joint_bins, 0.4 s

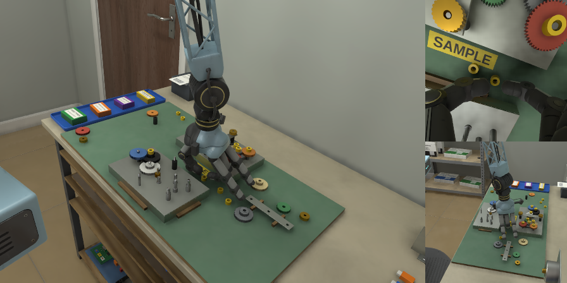R joints -1 48 -7 117 40 11 41, 649 -44 31, 12 2 -99, 12 -99 0, 16, tips 0 -21 158, 30 125 157, 0 18 160, -30 123 159. Torso joints 555. Camera 47 -420 596, 72 44 -54, 57 -82 10

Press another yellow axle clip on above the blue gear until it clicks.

130 131 131 127 129 125 127 27 128 128 128 128 128 128 128 128 128 128 128 128 128
